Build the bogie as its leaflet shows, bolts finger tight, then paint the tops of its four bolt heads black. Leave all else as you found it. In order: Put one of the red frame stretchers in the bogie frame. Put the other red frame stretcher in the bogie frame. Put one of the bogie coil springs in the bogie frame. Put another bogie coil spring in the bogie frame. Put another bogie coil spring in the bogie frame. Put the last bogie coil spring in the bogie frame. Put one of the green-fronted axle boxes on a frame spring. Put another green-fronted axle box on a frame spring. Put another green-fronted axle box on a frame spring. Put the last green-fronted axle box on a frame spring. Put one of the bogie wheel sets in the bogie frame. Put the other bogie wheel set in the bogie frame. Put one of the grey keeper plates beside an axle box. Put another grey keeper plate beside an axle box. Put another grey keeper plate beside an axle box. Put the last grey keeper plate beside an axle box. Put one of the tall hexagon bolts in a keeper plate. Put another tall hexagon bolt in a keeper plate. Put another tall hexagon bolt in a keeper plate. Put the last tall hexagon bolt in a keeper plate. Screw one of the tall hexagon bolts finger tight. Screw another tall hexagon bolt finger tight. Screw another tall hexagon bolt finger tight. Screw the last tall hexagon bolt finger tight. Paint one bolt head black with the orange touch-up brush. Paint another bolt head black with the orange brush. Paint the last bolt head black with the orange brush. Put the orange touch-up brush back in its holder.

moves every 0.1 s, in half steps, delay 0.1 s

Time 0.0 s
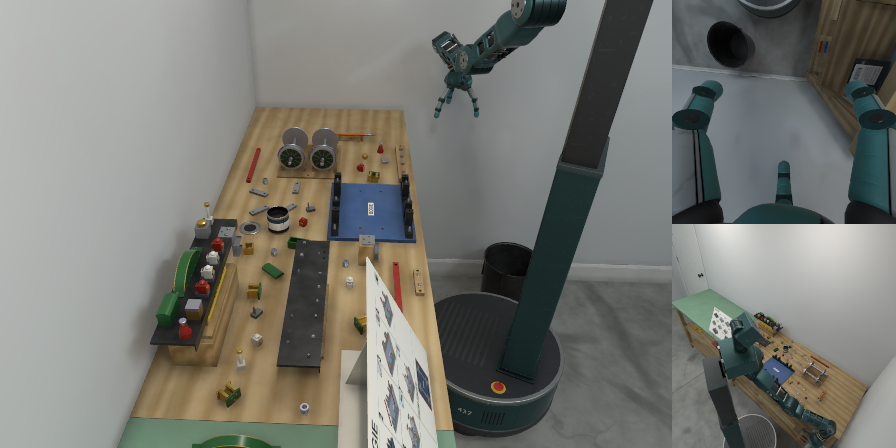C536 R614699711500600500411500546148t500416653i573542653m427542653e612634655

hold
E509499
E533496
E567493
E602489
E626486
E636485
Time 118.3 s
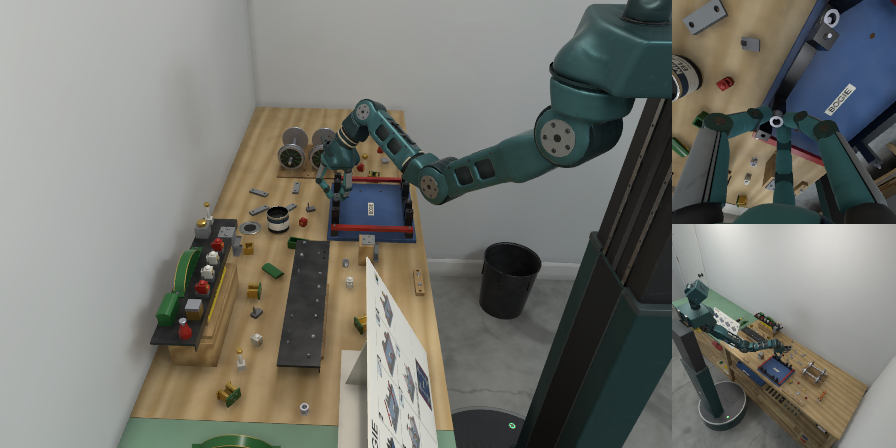C536 R505692553500600500600500495011t500475652i506504653m493504653e560650500

Ri495497497
hold
hold
R500494500
R500488500i497498498
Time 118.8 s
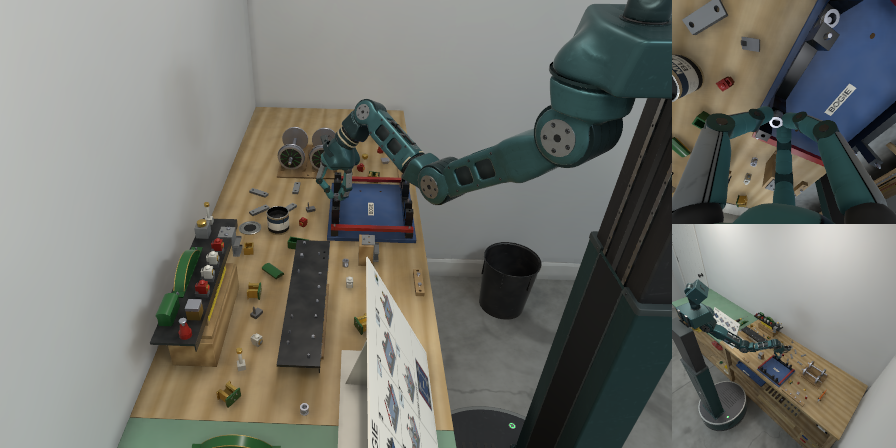C536 R505692553500600500600500495008t500476653i505503652m494504652e560650500

R500484500
R499486496
R498490478
R498496463
R498500470
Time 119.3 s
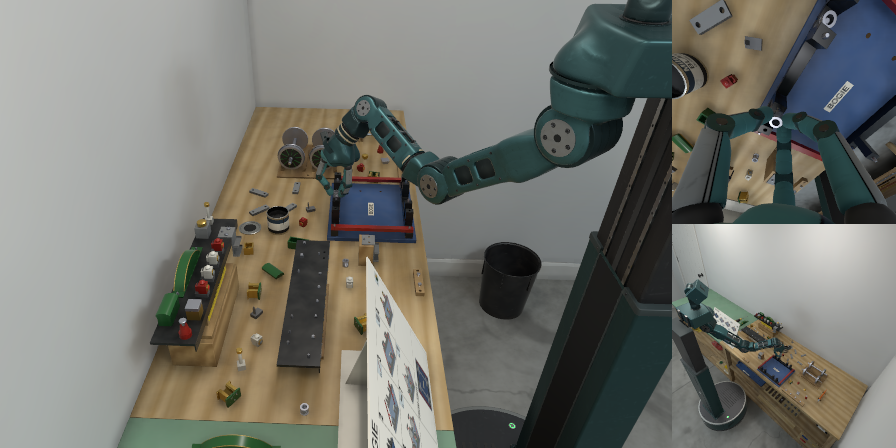C536 R505689551500600500600500495008t500476653i505503652m494504652e560651499

hold
R500500497
hold
hold
R503506503498508501500t500504498i498498499m503497498
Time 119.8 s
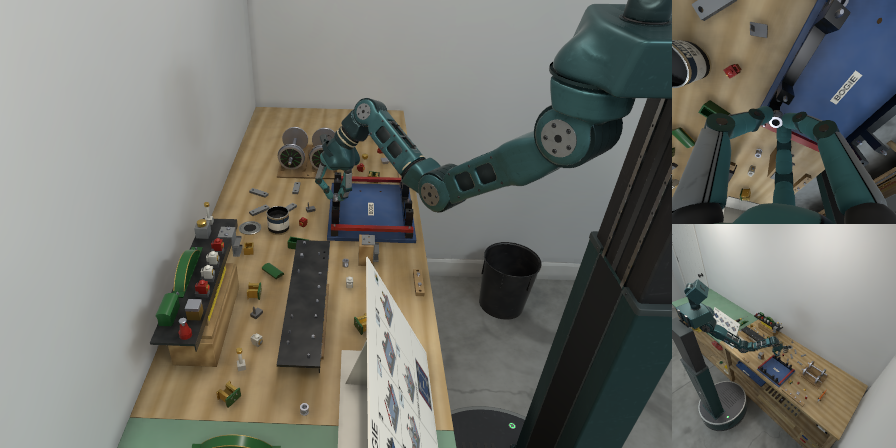C536 R505689547500600500600500495008t500476653i505503652m494504652e560653497

R505512503498514501500
R505524503498512501500i498497499m503497498
R501532502i498497498m503497498
R501538502i498497498m503497498
R500538500i498497498m503497498
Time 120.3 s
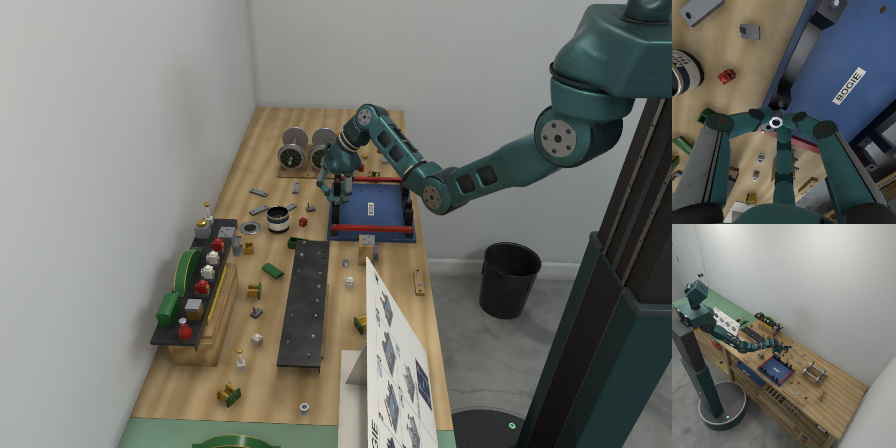C536 R505693548499600499599501488008t500476652i505503652m494504652e562655496

R497528500i498497499m502497498
R496518498i498497499m502497498
R494510500i498497499m502497498
R497508500i498497499m502497499
R497508500i499497499m502497499
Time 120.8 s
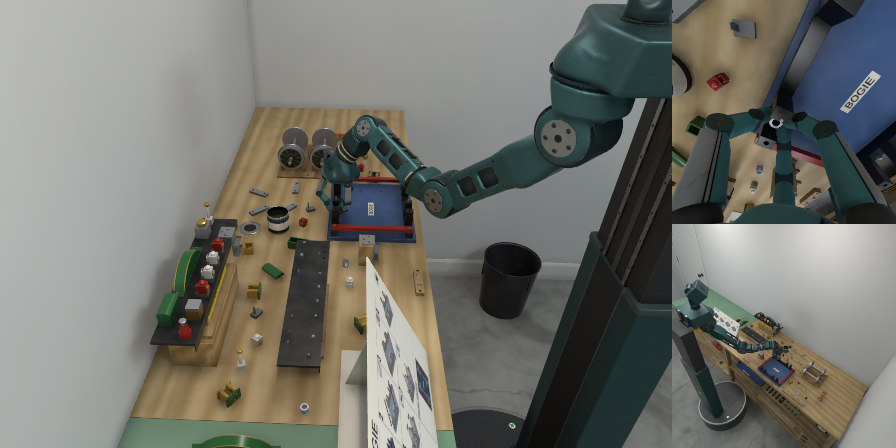C536 R505700548499600499599501488008t500476652i505503653m494504652e562656495

R498510501i499497499m502497499
R498512501i499497499m503496498
R498512501i499497499m503496498
Ri499497499m502496498
Ri499497498m502496498
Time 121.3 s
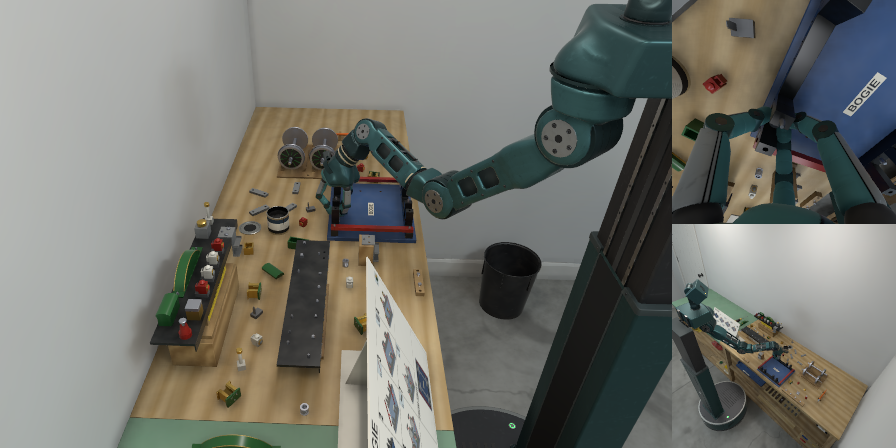C536 R505703548499600499599501488008t500476652i505503653m494504652e562656494

Ri499497498m502496498
Ri499497499m502496499
Rt500503499i499498499m501497499
Rt500501500i500499500m501499500
Rt500499500i501500500m499500500
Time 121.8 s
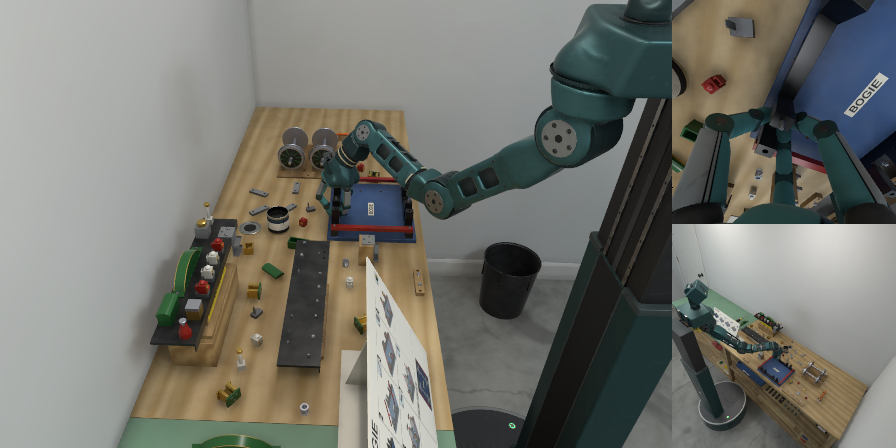C536 R505703548499600499599501488008t500476652i505503652m494504653e562656494

Rt500499500i501501500m499501500
Rt500498500i502501500m498501500
Rt500498499i503502500m498501499
Rt500495499i508505500m493504499
Rt500491500i519511500m483510499
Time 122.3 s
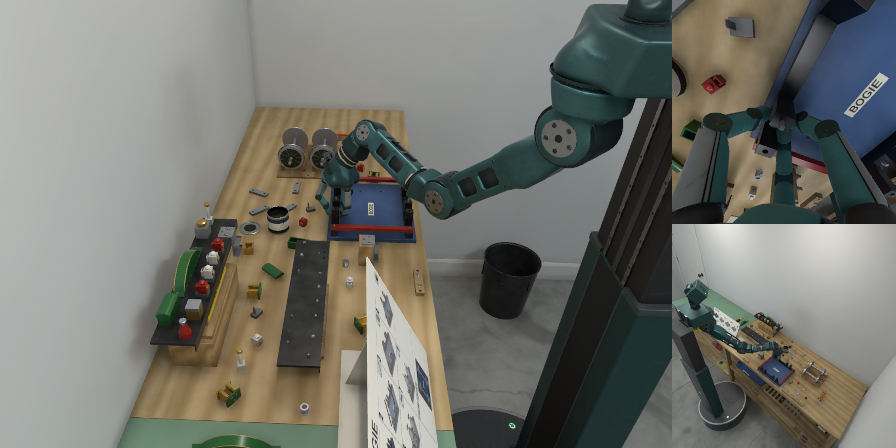C536 R505703548499600499599501488013t500473652i506504652m491505652e562656494

Rt500494500i523513500m480511499
Rt500498500m482510499
Rt500502501i505503501m495503501
R502490499t500503500i498499501m502499501
R502478499t500504500i496498501m505497501
